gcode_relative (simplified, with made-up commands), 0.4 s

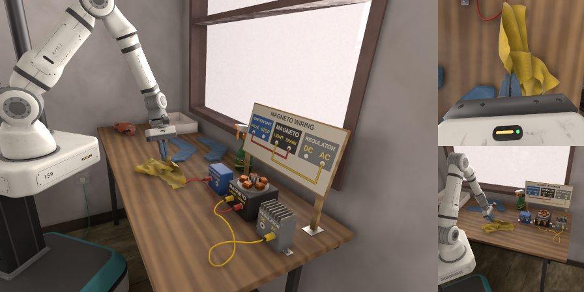R 410 263 47, 26 -20 -95, -61 -79 0, 2. Base. Camera 863 -562 449, -25 90 -35, 96 28 5

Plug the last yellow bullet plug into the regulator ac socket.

G91 G1 X-9.7 Y1.1 Z-1.1 A0.0 B0.0 C-1.1 S0.8
